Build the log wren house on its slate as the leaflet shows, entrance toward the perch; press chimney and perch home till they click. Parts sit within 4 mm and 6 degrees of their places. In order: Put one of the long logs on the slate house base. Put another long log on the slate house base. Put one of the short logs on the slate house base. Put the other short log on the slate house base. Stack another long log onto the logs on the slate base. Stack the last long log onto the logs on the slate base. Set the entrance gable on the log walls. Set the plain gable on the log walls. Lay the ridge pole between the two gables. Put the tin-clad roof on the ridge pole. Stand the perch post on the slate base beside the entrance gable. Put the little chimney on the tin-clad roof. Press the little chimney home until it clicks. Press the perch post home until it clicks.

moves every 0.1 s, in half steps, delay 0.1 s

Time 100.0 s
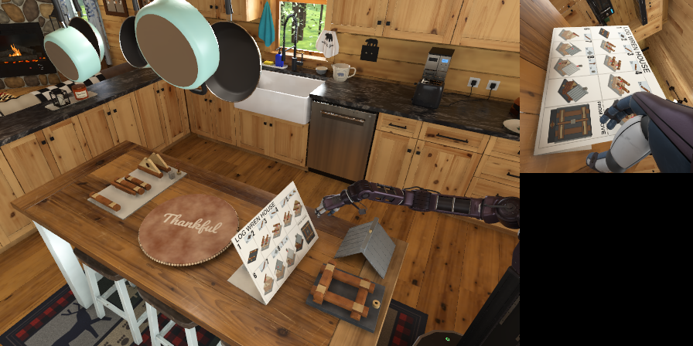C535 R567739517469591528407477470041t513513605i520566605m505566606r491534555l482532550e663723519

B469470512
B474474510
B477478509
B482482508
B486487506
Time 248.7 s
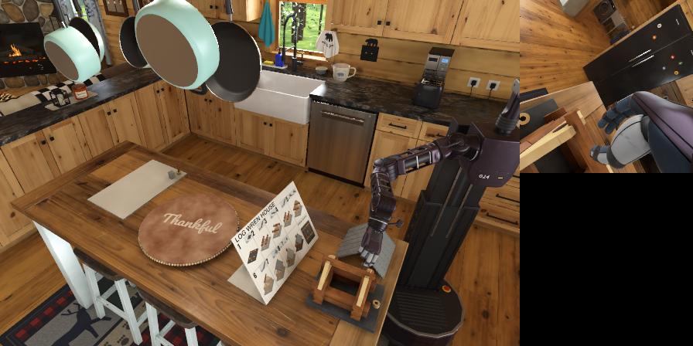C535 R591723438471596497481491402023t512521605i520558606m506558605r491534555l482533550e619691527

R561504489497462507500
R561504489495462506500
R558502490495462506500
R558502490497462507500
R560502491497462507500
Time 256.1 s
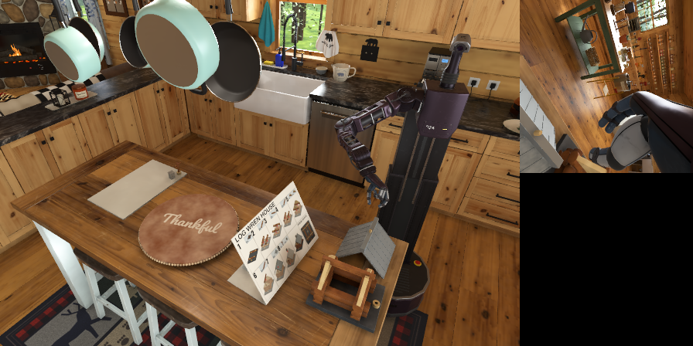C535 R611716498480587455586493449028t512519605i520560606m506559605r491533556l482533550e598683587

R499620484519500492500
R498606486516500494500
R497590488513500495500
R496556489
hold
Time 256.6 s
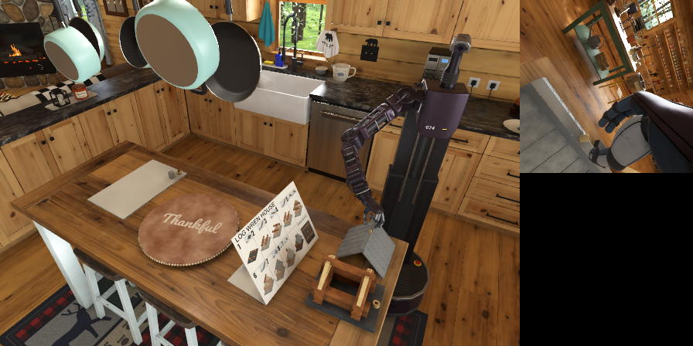C535 R612739496486593466586494449028t512519605i520560606m506560605r491533556l482533550e605691579

hold
hold
R495506491502500501500
R494508490
R494514490
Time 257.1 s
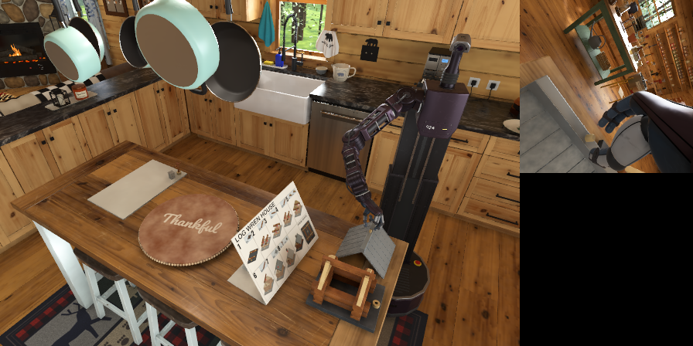C535 R612740496485593467586495449028t512519605i520560606m506560605r491533556l482533550e606691579

R494520493
R494518493
R494512493
hold
hold
R495506491
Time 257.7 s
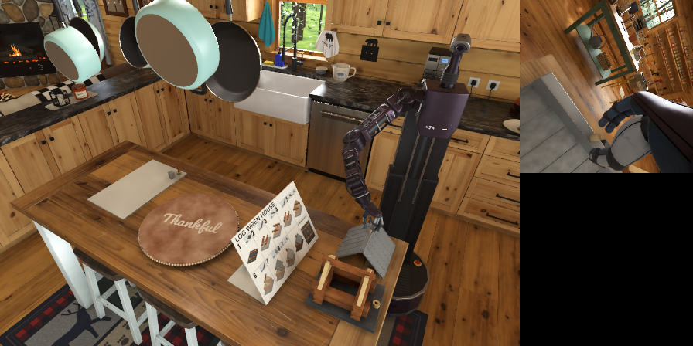C535 R611742496485593467586495449028t512518605i520560606m506560605r491533556l482533550e606692579

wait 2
R499506488
R500504487
hold
R496506489
hold
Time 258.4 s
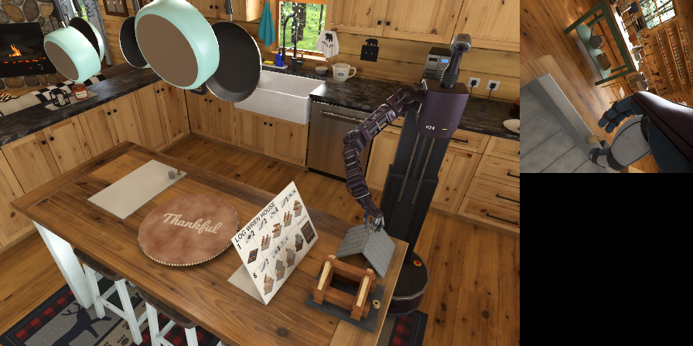C535 R612742496485593467586495449028t512518605i520560606m506560605r491533556l482533550e607692578

hold
R494508493
R494522493
R494538490
R494546490
R494542490
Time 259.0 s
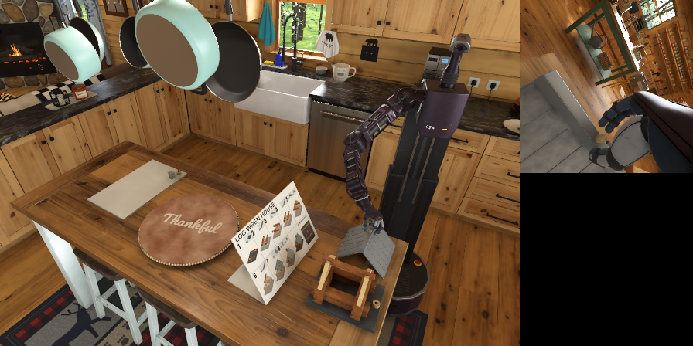C535 R612747496486593467586495449028t512518605i520560606m506560605r491533556l482533550e609694577

R495528491
hold
hold
hold
Rt500507500i500494500m500495500
hold
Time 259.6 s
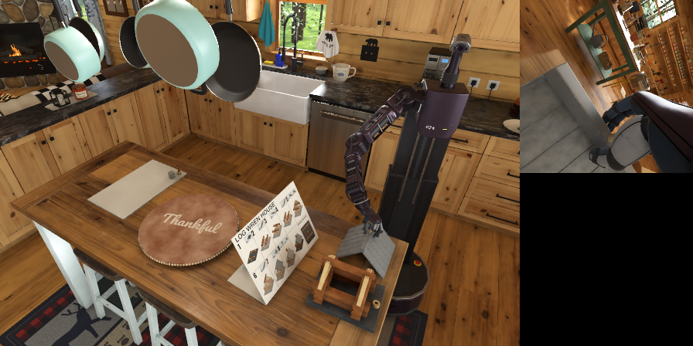C535 R612750496485593467586495449026t512520605i520559606m506559605r491533556l482533550e610695577

Ri500494500m500495500
Rt500505500i500494500m500495500
Rt500501500i500494500m500495500
Ri500498500m500495500
Rt501510497i499495498m499497498r500500499l501500500
Rt502519494i498492497m499494497r500500498l501500498
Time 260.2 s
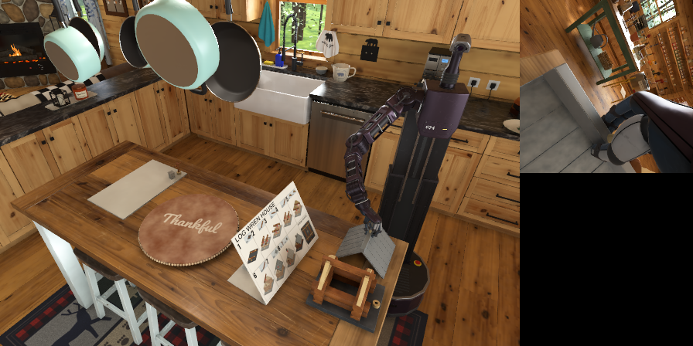C535 R612750496485593467586495449015t512524605i520552606m506552606r491533556l482533550e610695577

Rt503526490i498488495m499491495r500500497
Rt503524491
R494498490i498487495m499490495r500500498l500500498
R495484491r500500498
R491458491500502500500r500500498l501500498e456470550
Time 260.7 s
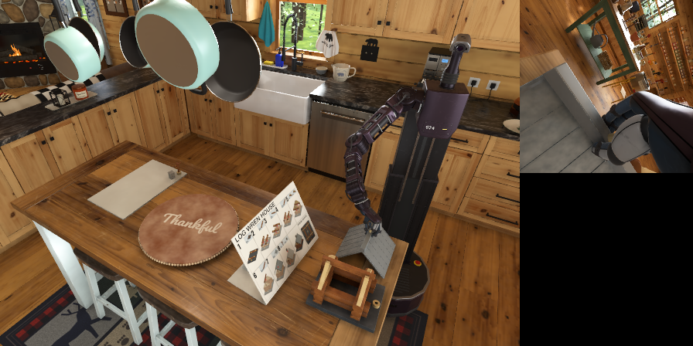C535 R612748496485593467586495449012t512526605i520551606m505552605r492533552l482533547e609694577

R485428489500504500500
R474408485500510500500r500500498l500501498
R460400481500516500500
R449400478500522500500
R445398476500524500500t502523491r500501498l500501498
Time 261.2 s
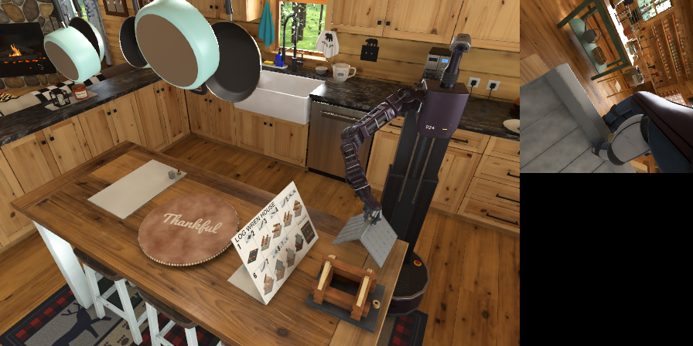C535 R605725494482593469580495440012t512526605i520551606m504551605r492533550l482534544e602684579

R443400475500524500500
R441398474500526500500
R449410478500522500500
R458428480500518500500r500501499
R472454485500512500500
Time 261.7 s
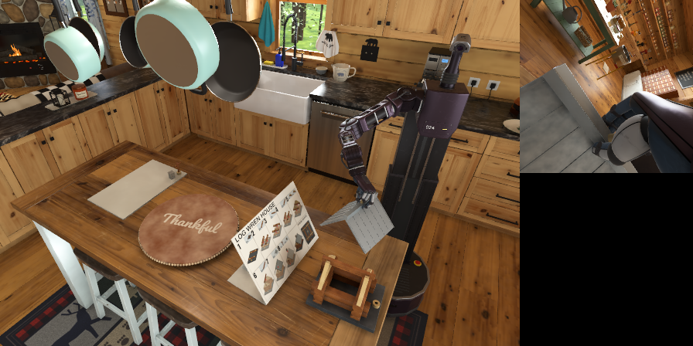C535 R593702490476593473567496426012t512526605i520551606m504552605r492534548l482535543e599673575

R486482487
R494496490
hold
Rr499501500
hold
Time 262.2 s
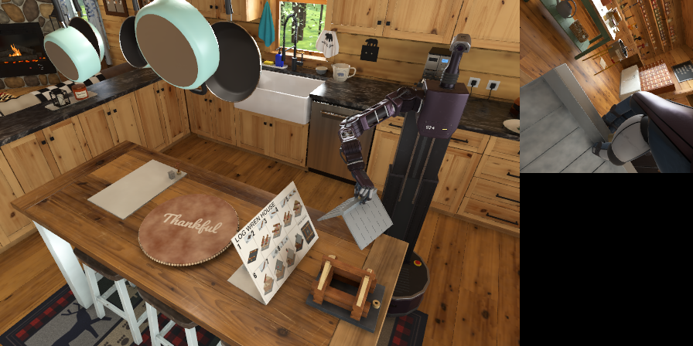C535 R592699490476593474565496424012t512526605i520551606m504552605r492535547l482535543e599672574

B501503498
B504507493
B507512488
B509517484
B512523480
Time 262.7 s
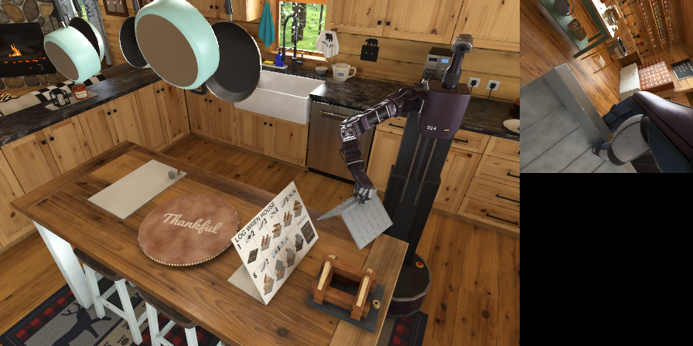C535 R591699490475593474563495422012t512526605i520551606m504552605r491536547l482535543e602672574

B515528475
B518532471
R496502489 B520535467
B523540463
B525544459
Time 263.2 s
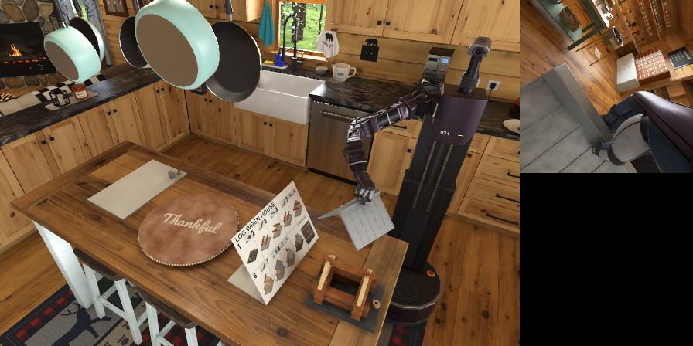C535 R592699489472593477554495416012t512526605i520551606m504552605r491536547l482535543e611672571

B527548455
B529551452
B531554450
B533557447
B534559445
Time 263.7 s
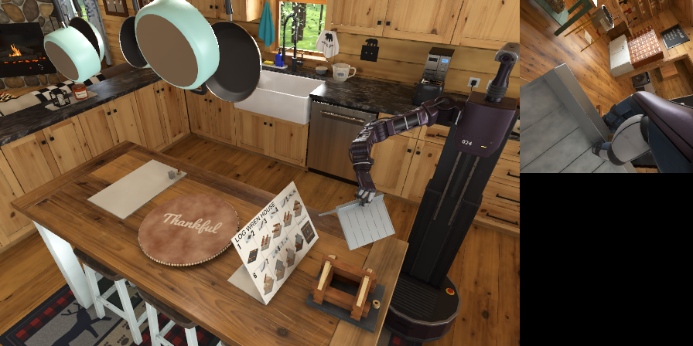C535 R592699487469593483537495407012t512526605i520551606m504552605r491536547l482535543e626672564

B535560444
B537563441
Rt501523491m501491496 B538563441
R491500524 B538563440
B538564439
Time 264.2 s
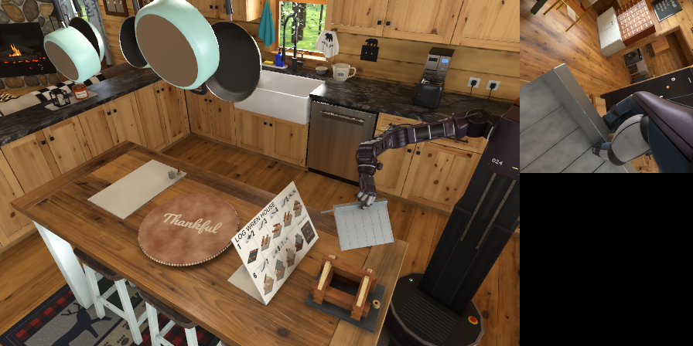C535 R591699485466593490516495401012t511526604i520551605m506552605r491536547l482535543e642672557

R494504493 B538565439
R500502496 B540565442
B539564441
Rt505523491 B536561442
B534558444
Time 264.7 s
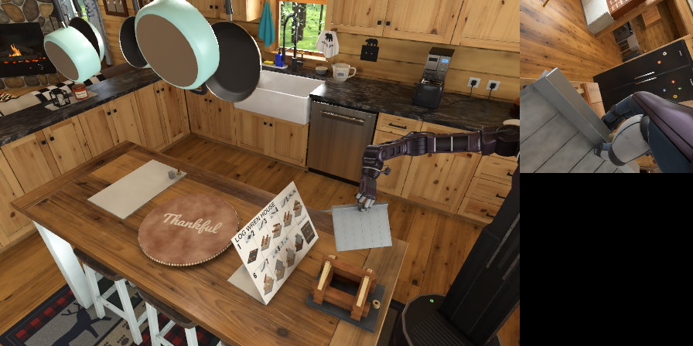C535 R590699484464593497494495400012t510527604i520550605m507553605r491536547l482535543e656672545

B534558445
B532556448
B531555450
B529552452
B527547455
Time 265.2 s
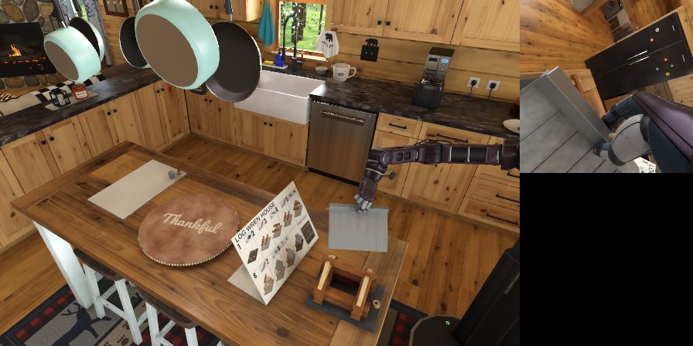C535 R588699478465593505477496403012t510527604i520551605m507553605r491536547l482535543e662672529

Rt506523491m498489496 B525543458
B523539463
B520536467
B517532471
B515527475
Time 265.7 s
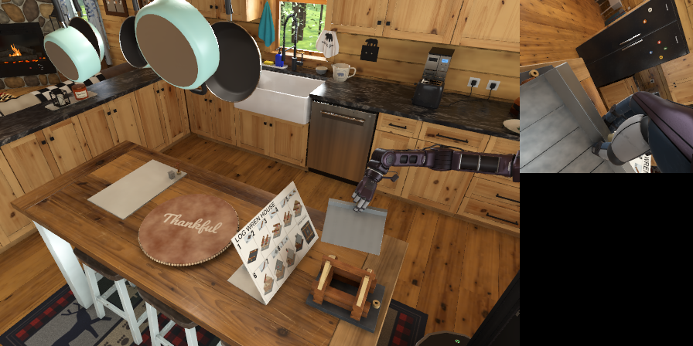C535 R587699479466593510462496408012t513526605i520551606m505551605r491536547l482535543e669672516

B512522480
B509517484
B506512488
B504507494
hold
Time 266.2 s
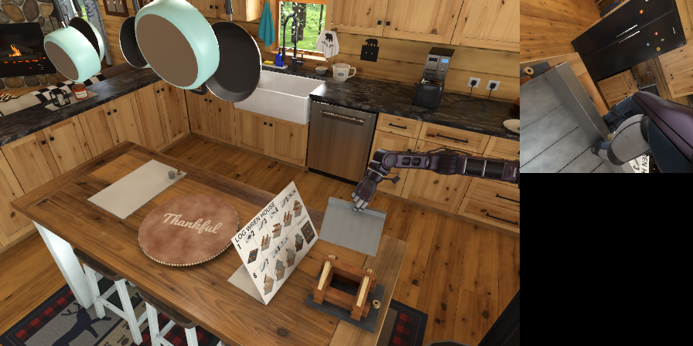C535 R587699480466593511457495410012t513526605i520551606m505551605r491536547l482535543e670672511

hold
hold
R492512521500502500500
R487522536501506498500t502524490
R485528550501508498500
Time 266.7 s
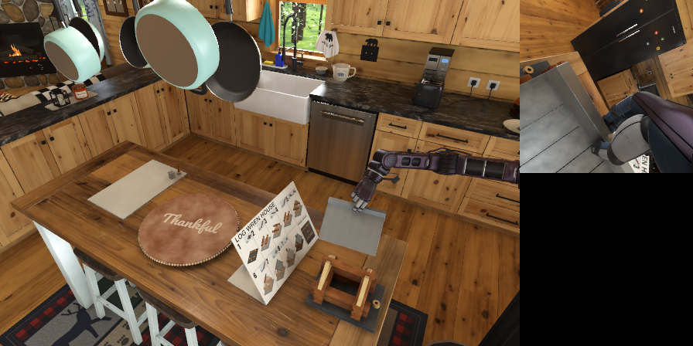C535 R586701483467593512455496411012t513526605i520551606m505551605r491536547l482535543e670673511

R485528550501506498500
R487518536
R491508515500502500500
R493502506
hold
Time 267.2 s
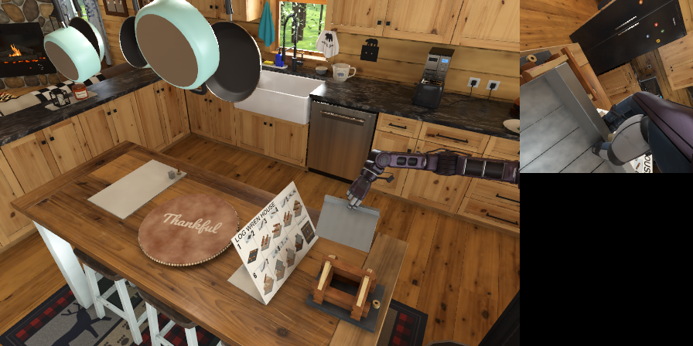C535 R585704489467594513453496412012t512526604i520551606m505552605r491536547l482535543e670673511

hold
R494474499
R493450486
R486452454
R479476422502500501500
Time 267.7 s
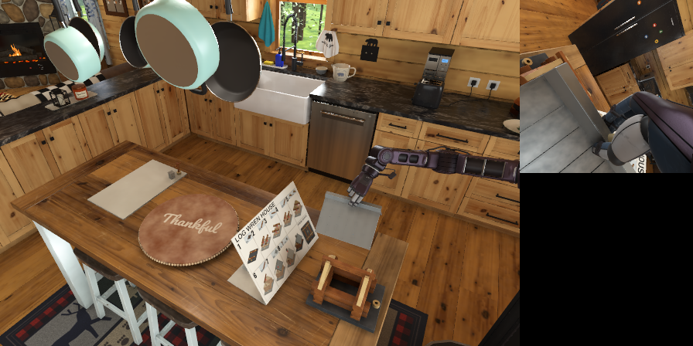C535 R585697485467594514453496412012t512526604i520551606m505552606r491536547l482535543e669671510

R473492399501500503500
R471500389
R472502390499500502500
R473502392498500504500
R472502390e469498448
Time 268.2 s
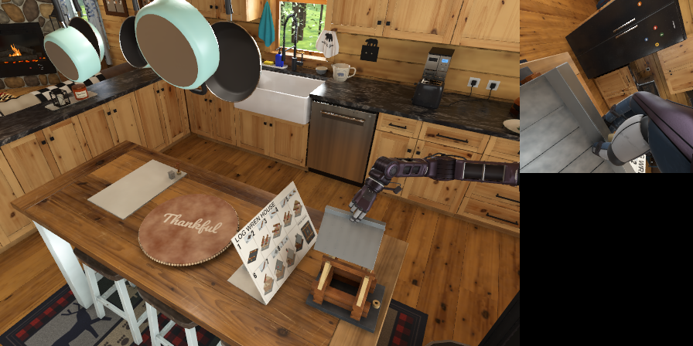C535 R579696458466593514453496412012t512526604i520551606m505552606r491536547l482535543e660672498

R473506394499502502500t502523491m500490494
R479530422
R486558456499500502500
R491582487
R494592499
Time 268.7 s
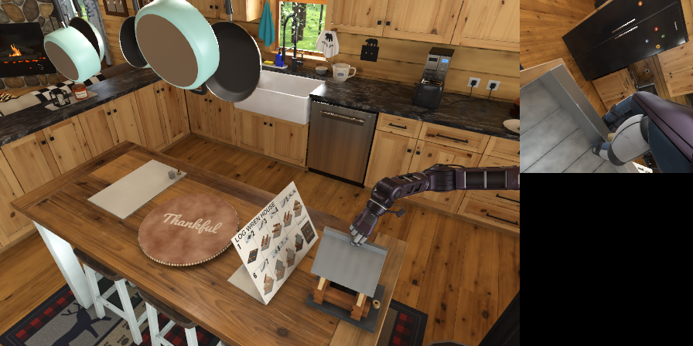C535 R576706440465592514452495412012t512526604i520551605m506552605r491536547l482535543e656676487

R494592504
R493582501
R493560501
R493536501
hold
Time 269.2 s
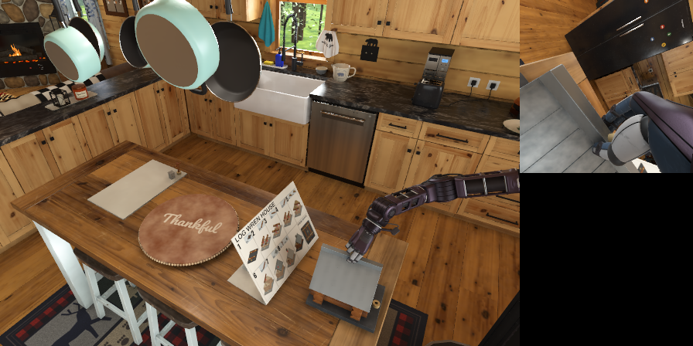C535 R576722440464592514452495412012t511526604i520551605m506552605r491536547l482535543e658683485

R494506504
hold
hold
hold
Rt504523491m499490496
hold
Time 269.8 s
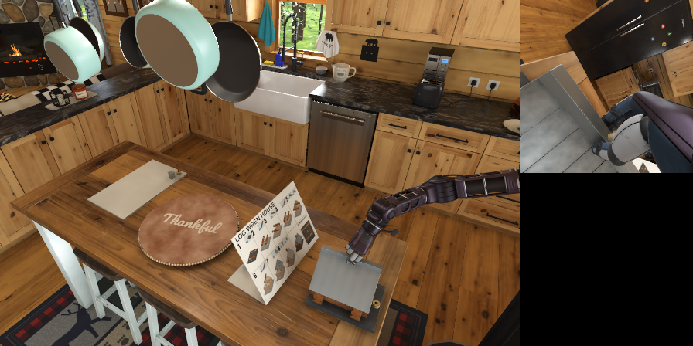C535 R576723440464592514452495412012t512526604i520551605m506552605r491536547l482535543e658683485

R492504507
hold
hold
hold
R492506503499504497500
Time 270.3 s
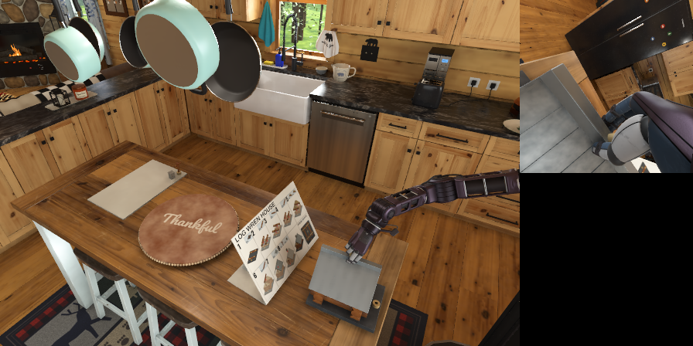C535 R576723441464592514452495412012t512526604i520551606m506552605r491536547l482535543e658683485

R491510505497506496500
R491512505
R492512503499502497500
R493510501
hold
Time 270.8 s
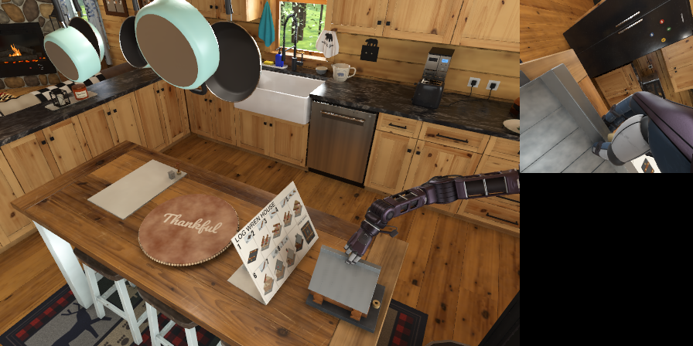C535 R575725441467593514449495414012t512526604i520551606m506552605r491536547l482535543e658684484

hold
hold
R494508504
R494512504502500501500
R492516503
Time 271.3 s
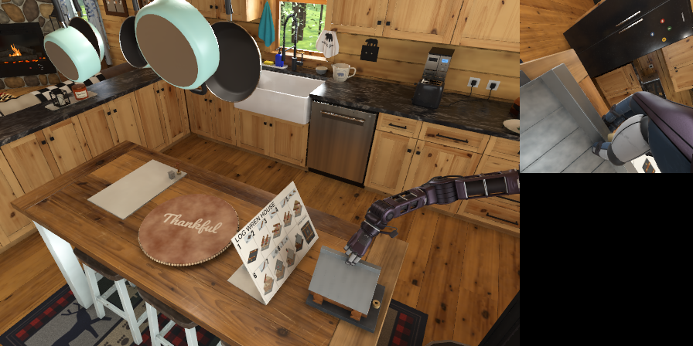C535 R576726441466593514449495414012t512526604i520551606m506552605r491536547l482535543e658684484

R493516501
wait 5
R493506506
hold
hold
R492508503t502512497i499494498m499494498
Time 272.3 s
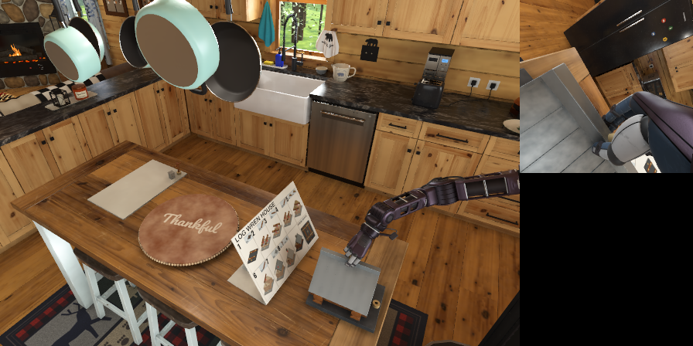C535 R575727441466593515449495414013t512526605i520551606m506552605r491536547l482535543e658685483

Rt501500500i500499500m500499500
Rt500498500i500502500m500502500
Rt500496500i500504500m500504500
Rt500492500i500510500m500509500r500500501l500500501
Rt501493500i500509500m500509500r500499504l501498503
Ri500505500m500504500r500499503l500499503
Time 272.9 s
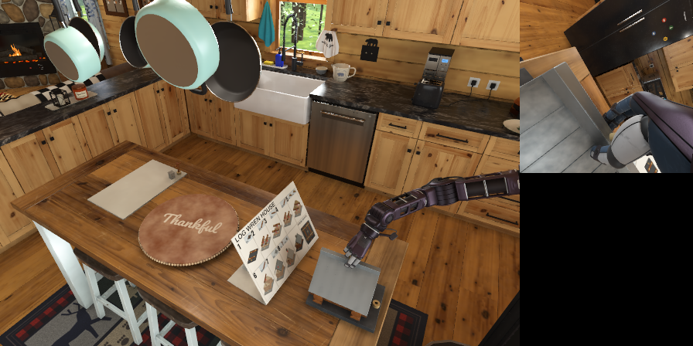C535 R575728441466593515449495414029t512519605i520560606m506560605r491535549l482535544e658685483

Rt501499500r500499505l500498505
Rm499499500l500499504
Rr500499504
R492500503r500500502
R494490504l501500501
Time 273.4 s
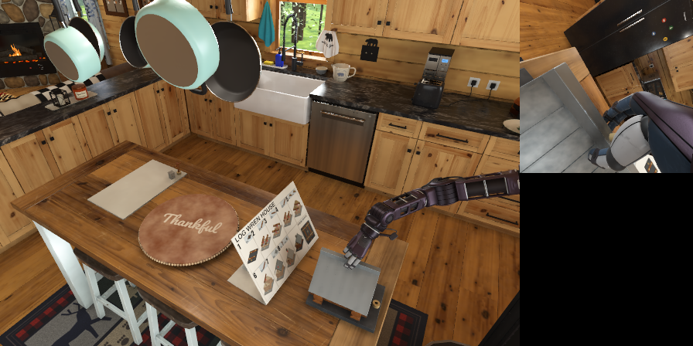C535 R576727441466593515449495414031t513517605i520561606m505561605r491534555l482533549e658685483

R494470504r500500501
R494448504
R492430503
R492416503
R493424501e492458521
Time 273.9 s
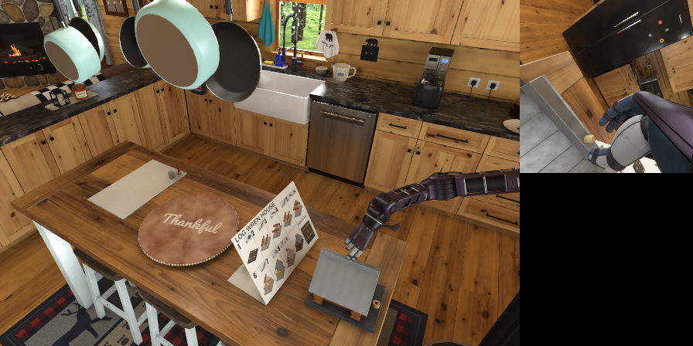C535 R576713441466593515449495414031t513518605i520561606m505561605r491534555l482533550e657679486

R495444502e494466517
R495468502e499482511
R494486504
hold
hold
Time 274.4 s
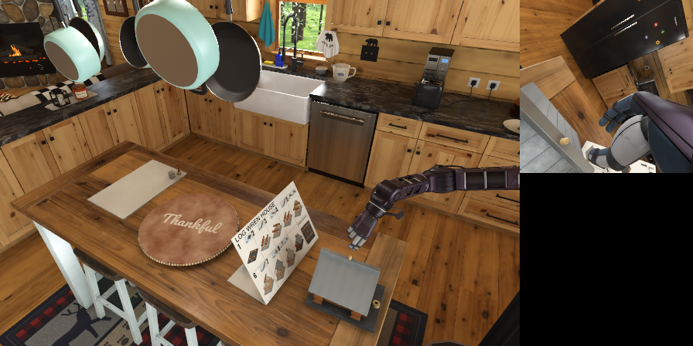C535 R576704441466593515449495414031t513518605i520561606m505561605r491534555l482533550e656675487

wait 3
R493504501
hold
hold
R492504503
hold
hold
R494504504498502499500
R490506511496506498500
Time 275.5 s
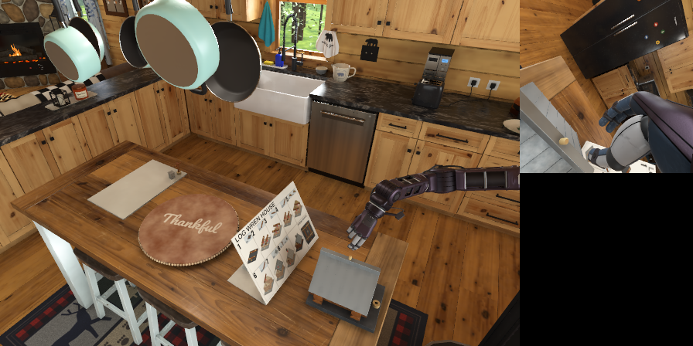C535 R575704441466593515449495414031t513518605i520561606m505561605r491534555l482533550e656675487

R486510524494516499500
R480516542490528498500e514522513
R476522560484540497500e518536513
R473528580479550497500e524542516
R475538605476564495500e532548522
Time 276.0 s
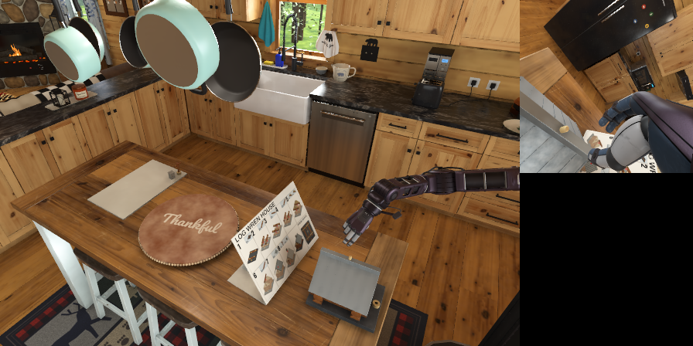C535 R573707450471595513431489428031t513518605i520561606m505561605r491534555l482533550e658680489

R480548632473574496500e539554525
R491560659471586495500e548560529
R505570686470594497500e556562531
R525578709471602500500e564564533
R550584727477608502500e572564534
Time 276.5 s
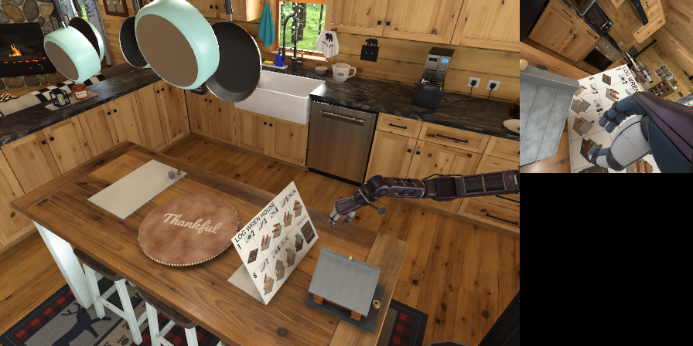C535 R573720487481598505402482494031t513518605i520561606m505561605r491534555l482533550e668693494

R581586737482610505500e579564535
R607584741488610506500e585558536
R636578741494608508500e589552536
R656566726502602510500e589548531
R670554711508596511500e591542527
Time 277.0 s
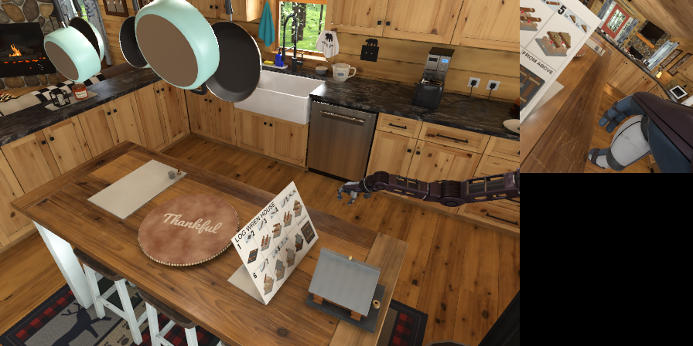C535 R600739544481598508439482577031t513518605i520561606m505561605r491534555l482533550e685703502

R675538687515588511500e588536524
R670522660519578511500e584530520
R659512632520566509500e576526516
R638504607519554507500
R606500579516542503500
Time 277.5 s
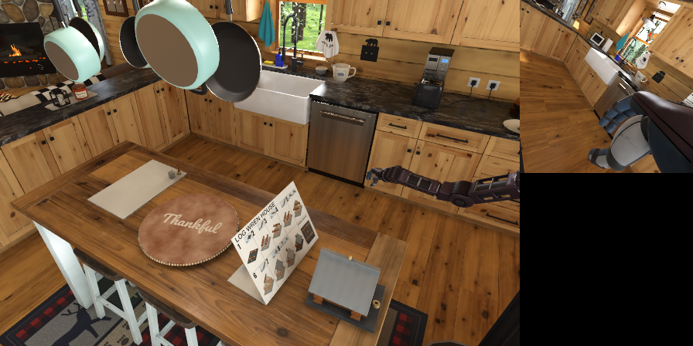C535 R642744585484594531501469595031t513518605i520561606m505561605r491534555l482533550e700708508

R574500555513528502500
R536502530509516500500
R510504516
hold
R493506506500500500500
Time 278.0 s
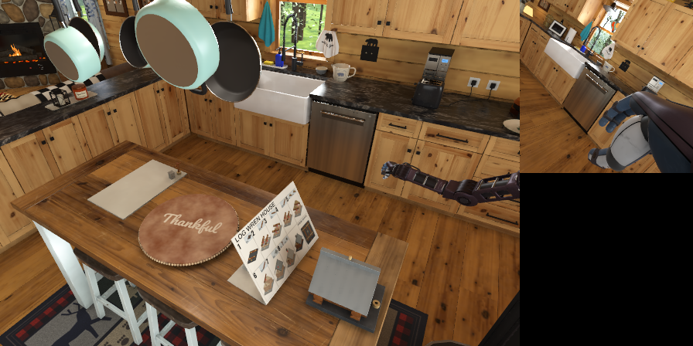C535 R657743594489591541518462591031t513518605i520561606m505561605r491534555l482533550e703708509

hold
hold
R496508505 B499498501
B497492504
B495484509
B494476513
